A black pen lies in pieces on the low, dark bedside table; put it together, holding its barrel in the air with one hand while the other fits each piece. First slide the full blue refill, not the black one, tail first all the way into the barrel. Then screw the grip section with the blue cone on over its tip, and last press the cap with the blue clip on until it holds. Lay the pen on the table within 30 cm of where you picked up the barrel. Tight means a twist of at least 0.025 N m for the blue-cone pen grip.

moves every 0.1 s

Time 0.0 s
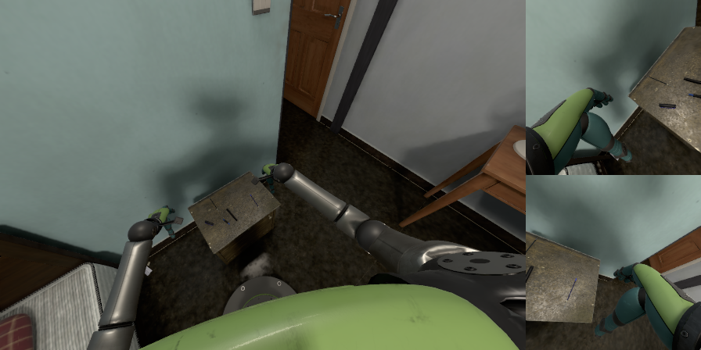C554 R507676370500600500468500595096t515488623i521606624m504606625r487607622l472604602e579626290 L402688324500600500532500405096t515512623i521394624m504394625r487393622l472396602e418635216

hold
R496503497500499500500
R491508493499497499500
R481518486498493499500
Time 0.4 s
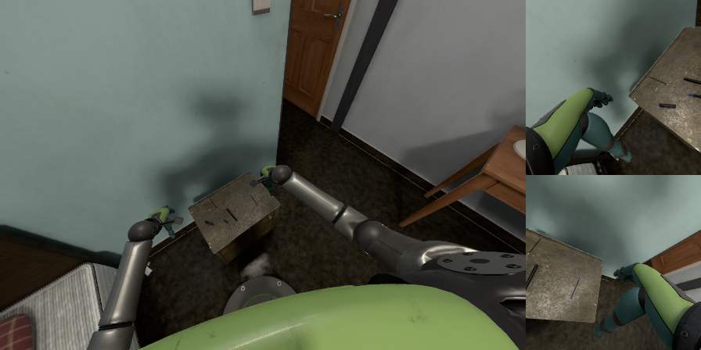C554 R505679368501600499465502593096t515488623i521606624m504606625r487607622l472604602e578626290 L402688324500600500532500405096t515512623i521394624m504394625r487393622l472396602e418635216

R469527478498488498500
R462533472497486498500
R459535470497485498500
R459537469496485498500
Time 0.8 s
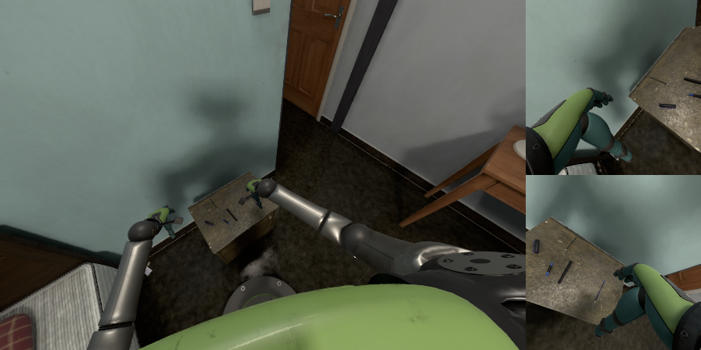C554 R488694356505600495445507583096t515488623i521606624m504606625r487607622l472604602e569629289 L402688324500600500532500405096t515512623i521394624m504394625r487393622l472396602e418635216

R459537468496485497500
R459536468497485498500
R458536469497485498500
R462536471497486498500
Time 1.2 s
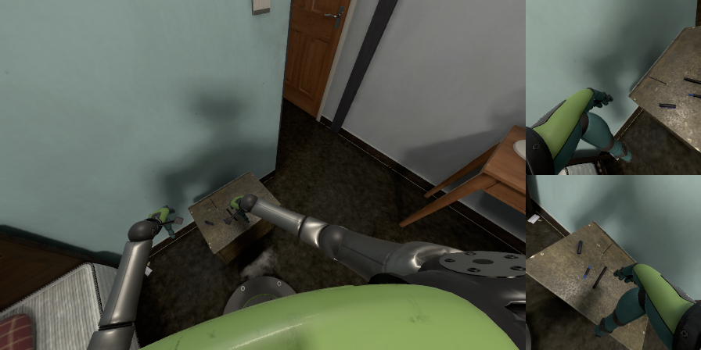C554 R470710342511599491428514568096t515488623i521606624m504606625r487607622l472604602e553630288 L402688324500600500532500405096t515512623i521394624m504394625r487393622l472396602e418635216

R466535474497487498500
R476529481498491499500
R487519490499495500500
R496511496
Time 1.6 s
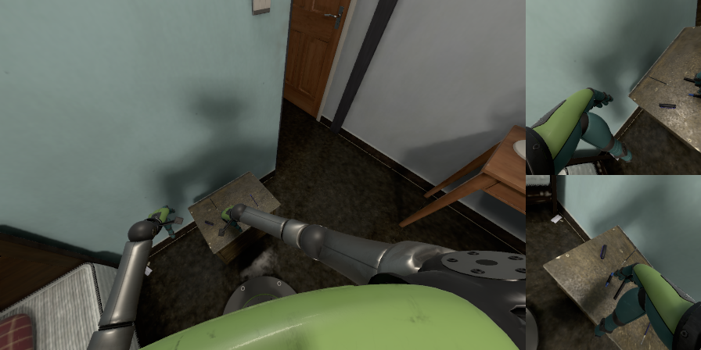C554 R462721334514598490421517559096t515488623i521606624m504606625r487607622l472604602e539629288 L402688324500600500532500405096t515512623i521394624m504394625r487393622l472396602e418635216

R499504499
hold
hold
R500501500
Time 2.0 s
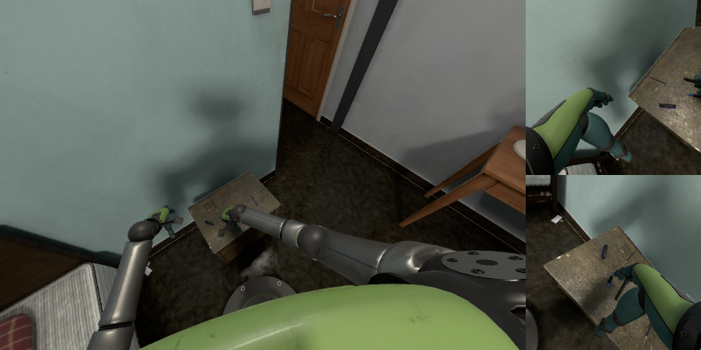C554 R462722334514599490421517559096t515488623i521606624m504606625r487607622l472604602e538629288 L402688324500600500532500405096t515512623i521394624m504394625r487393622l472396602e418635216

R501505498e498498503
R501510497e496497505
R502515497e492496505
R501518497e488495504
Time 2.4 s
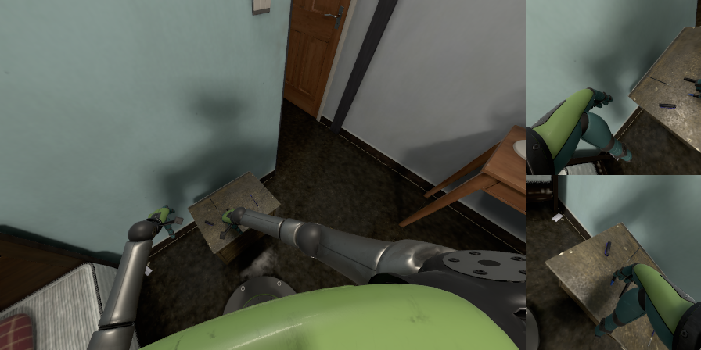C554 R462727333514599490421517559096t515488623i521606624m504606625r487607622l472604602e536628289 L402688324500600500532500405096t515512623i521394624m504394625r487393622l472396602e418635216

R501515499500499500500e486494504
R502511501e488495504
R502507502500500500500e491496503
R501505502e494497502
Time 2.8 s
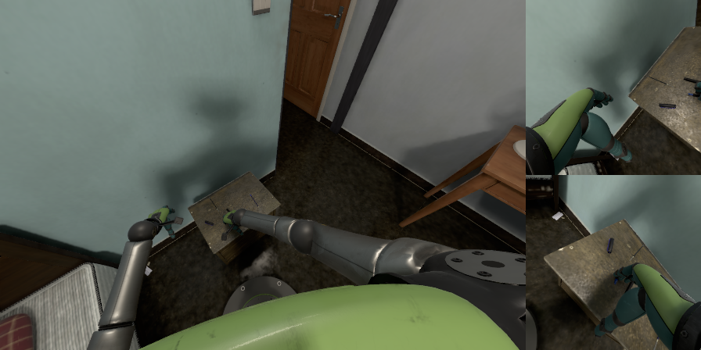C554 R463731334514599490421517558096t515488623i521606624m504606625r487607622l472604602e531625291 L402688324500600500532500405096t515512623i521394624m504394625r487393622l472396602e418635216

R502504500
hold
hold
hold
R504503498499499498500
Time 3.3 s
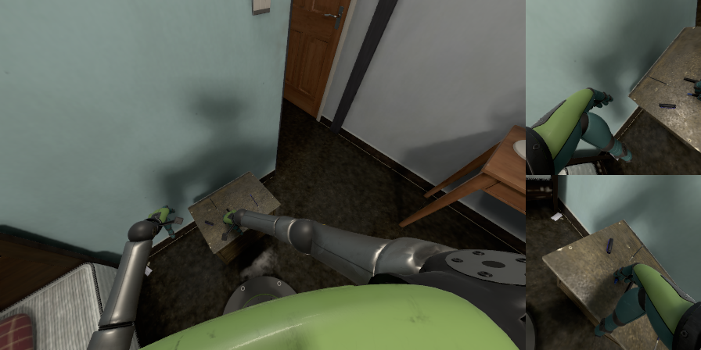C554 R462731334513599491420516558096t515488623i521606624m504606625r487607622l472604602e531625291 L402688324500600500532500405096t515512623i521394624m504394625r487393622l472396602e418635216

R506503497499497498500
R511503495499494499500m499500501e513500507
R516503494499491499500e519500509
R521503495499489498500
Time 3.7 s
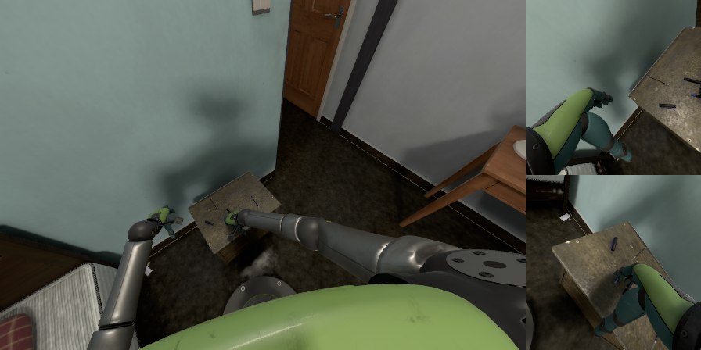C554 R467731333513599493414515549096t515488623i521606624m504609625r487607622l472604602e536625294 L402688324500600500532500405096t515512623i521394624m504394625r487393622l472396602e418635216

R523503495499487498500m500497502
R524503497498486498500m500496502
R525503499498485498500m500495502
R525503501499485498500m500494502
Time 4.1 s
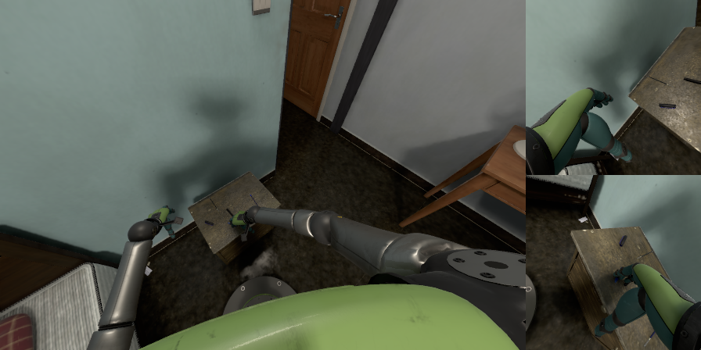C554 R475731333515599495407515533096t515488623i521606624m504610625r487607622l472604602e546625297 L402688324500600500532500405096t515512623i521394624m504394625r487393622l472396602e418635216

R526503502499485498500m500493501
R523504503499487498500
R519504503499489498500m500494501
R514503502499492498500
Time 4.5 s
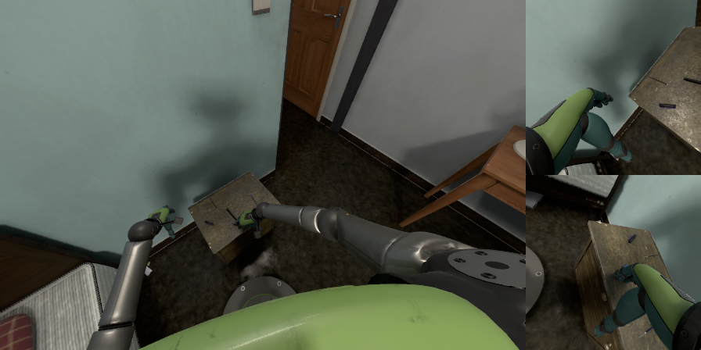C554 R485732335516599499402516513096t515488623i521606624m504603626r487607622l472604602e552624299 L402688324500600500532500405096t515512623i521394624m504394625r487393622l472396602e418635216

R507500502499496499500m501500500
R503500501499498499500m500503499
Rm500504499
hold
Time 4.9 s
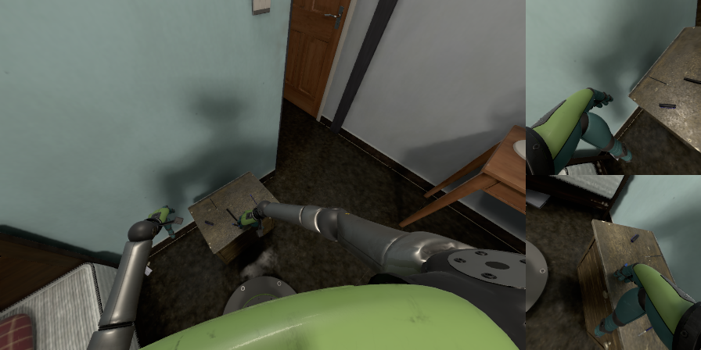C554 R486732335517599498402517510096t515488623i521606624m504605626r487607622l472604602e552624300 L402688324500600500532500405096t515512623i521394624m504394625r487393622l472396602e418635216

hold
R500497500 L508504503499499500500
R500493500 L519509506499498499500
R504486501 L534516511498496499500
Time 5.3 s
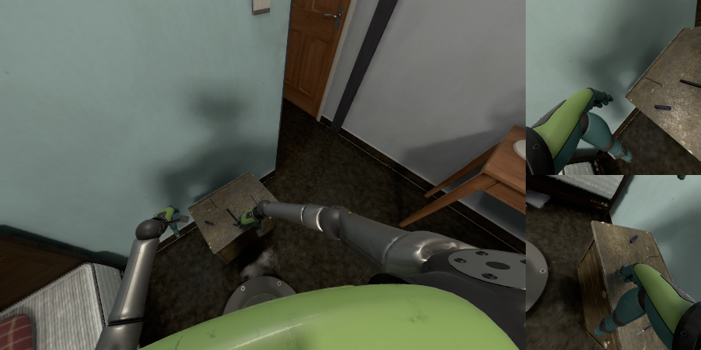C554 R486731335517598498402517510096t515488623i521606624m504606625r487607622l472604602e553623300 L405689325501600500534499406096t515512623i521394624m504394625r487393622l472396602e421636217

R509480502 L546522514496495499500e522506520
R521476506e536488512 L553524517496494498500e507501524
R532474508e544484512 L554526518496494498500e501499529
R542474511 L554526518496494498500e502497534
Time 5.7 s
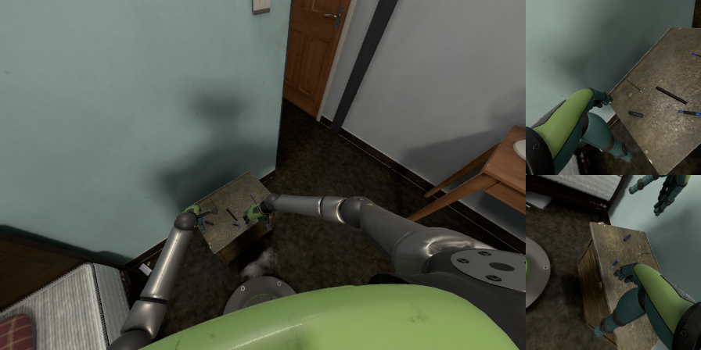C554 R495720337517598499402517510096t515488623i521606624m504606625r487607622l472604602e569618305 L427700332504600494541493409096t515512623i521394624m504394625r487393622l472396602e427637228

R547475512 L554526517496494498500e507496538
R547475513 L554526517496493498500e523497537
R543477512 L554526517497493498500e539497536
R532484509 L551526515497495498500e541494535
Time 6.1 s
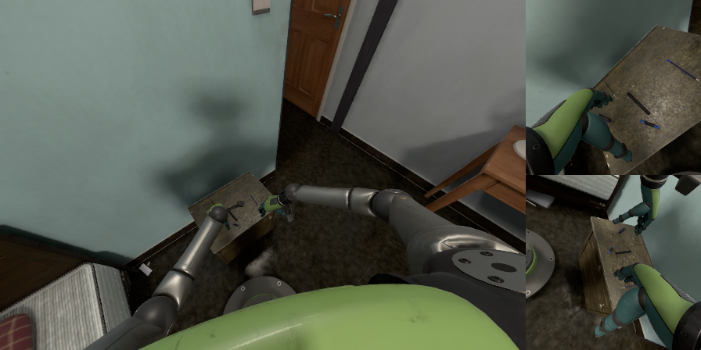C554 R516709343517599499402517510096t515488623i521606624m504606625r487607622l472604602e588610306 L454713340508599488551485415096t515512623i521394624m504394625r487393622l472396602e437636245

R520491505 L543526513497496499500e529489536
R509496502 L528521508498497499500e515489531
L512514504e505492519
L503508500500499500500e500496509
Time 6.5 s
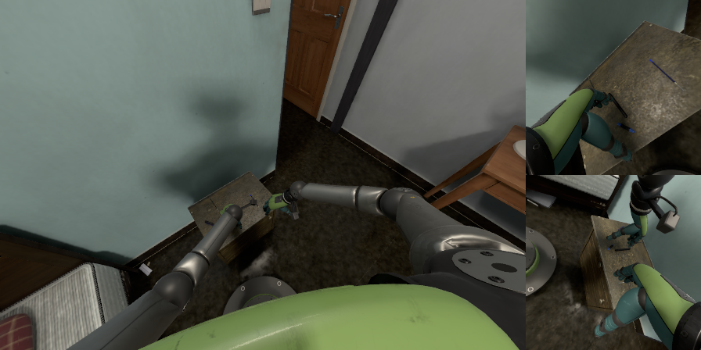C554 R520707344517598498402517510096t515488623i521606624m504606625r487607622l472604602e592608306 L465721343509599486554483417096t515512623i521394624m504394625r487393622l472396602e445631257

L501502500
hold
hold
L501506499
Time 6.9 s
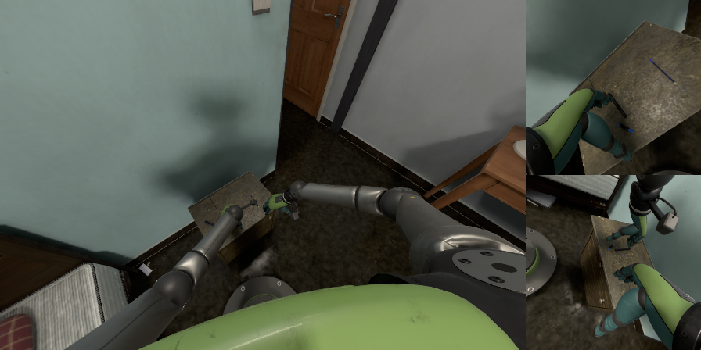C554 R520707344517598498402517510096t515488623i521606624m504606625r487607622l472604602e592608306 L465722343509599486554483418096t515512623i521394624m504394625r487393622l472396602e445631258

L502511499e503496507
L503515499e504494512
L502517499e506492515
L501516498e506493513
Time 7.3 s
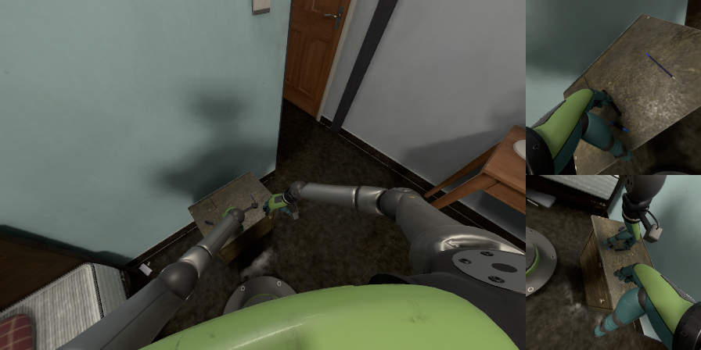C554 R520707344517598498402517510096t515488623i521606624m504606625r487607622l472604602e592608306 L466729342509599486554483418096t515512623i521394624m504394625r487393622l472396602e447629263

L499511499e504495509
L498507499e502497506
L499504499e501498504
hold
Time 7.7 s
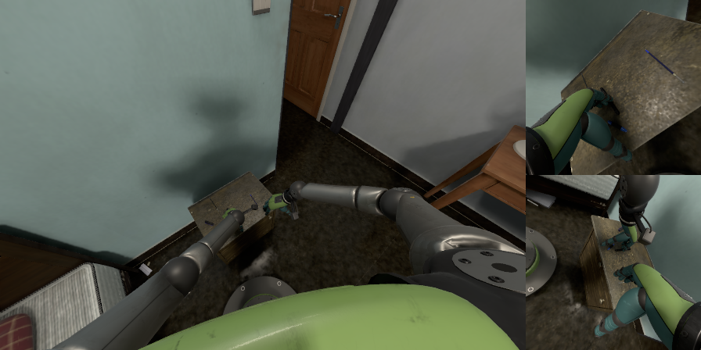C554 R520707344517598498402517510096t515488623i521606624m504606625r487607622l472604602e592608306 L466731342509599486554483417096t515512623i521394624m504394625r487393622l472396602e448627266

L499502499
hold
hold
L497502498499501500500
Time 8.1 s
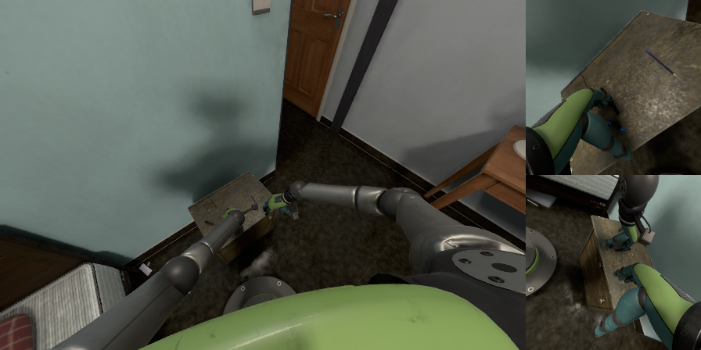C554 R520707344517598498402517510096t515488623i521606624m504606625r487607622l472604602e592608306 L466731342509599486554483417096t515512623i522394624m504394625r487393622l472396602e448627266

L494502496499502500500
L488502491499505500500e477505491
L483502486499508499500i498501500
L479503481499512499500
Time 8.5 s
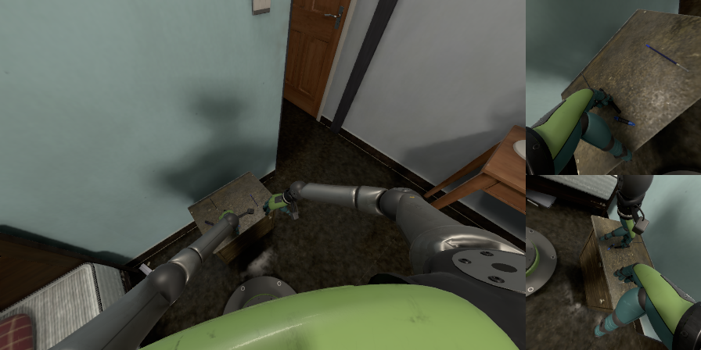C554 R520707344517598498402517510096t515488623i521606624m504606625r487607622l472604602e592608306 L461731339508599485547483413096t515512623i522393624m504394625r487393622l472396602e440629262

L478502477499514500500
L477502474499514500500
L479502473499514500500
L482502472499515500500i498503501
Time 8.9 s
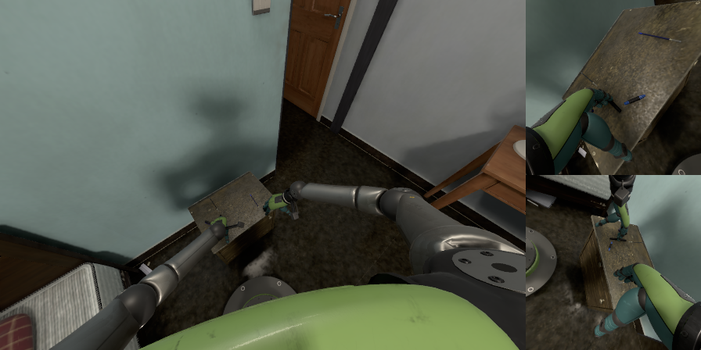C554 R520707344517598498402517510096t515488623i521606624m504606625r487607622l472604602e592608306 L452732329504599484528484405096t515512623i521392623m504394625r487393622l472396602e424631251

L485502472499515500500
L488502473499514499500i498504501m501500500
L491502477498511499500i499505502
L494502482498508500500
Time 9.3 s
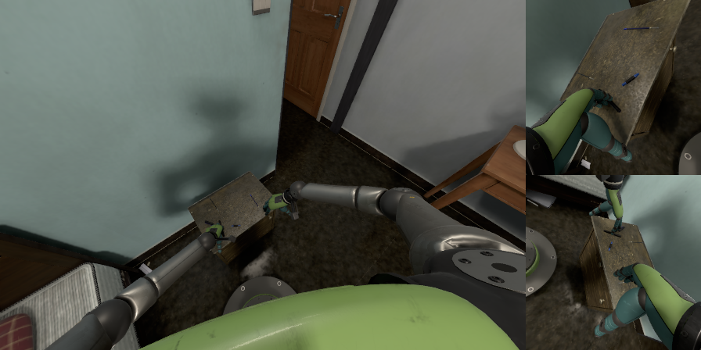C554 R520707344517598498402517510096t515488623i521606624m504606625r487607622l472604602e592608306 L447732318501599484507484402096t515512623i521392623m503394625r487393622l472396602e413630243

L497502489499505500500i499506502
L498502494499503500500
Lm502499500
hold
L500502498i498505501
